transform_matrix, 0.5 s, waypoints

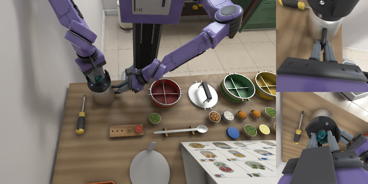R 535 -230 160, 0 0 -100, -65 76 0, 33. L 527 -140 60, 7 -76 -64, -100 -9 0, 14. Base. Camera 896 -50 674, -50 -1 -87, -3 100 1
right matrix: -0.758 -0.652 0.002 0.535 -0.652 0.759 0.002 -0.230 -0.003 0.000 -1.000 0.160; gripper: 0.033
left matrix: 0.060 -0.996 0.068 0.527 -0.640 -0.090 -0.763 -0.140 0.766 0.002 -0.643 0.060; gripper: 0.014
base: 0.000 0.000 0.000

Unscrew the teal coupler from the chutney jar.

right matrix: -0.999 -0.052 0.005 0.535 -0.052 0.999 0.001 -0.229 -0.005 0.001 -1.000 0.160; gripper: 0.048
left matrix: 0.049 -0.997 0.059 0.528 -0.641 -0.077 -0.764 -0.139 0.766 0.000 -0.643 0.060; gripper: 0.000
